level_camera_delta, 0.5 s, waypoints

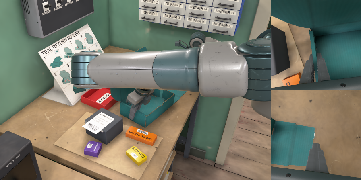R 244 748 1215, -24 96 17, 64 2 77, 0. L 0 764 923, -23 96 19, 64 0 77, 9. Base. Camera 794, 1 56 83, 100 -2 0

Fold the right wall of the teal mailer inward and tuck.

R504505507502500498500 L500509499500500500498 B500500500
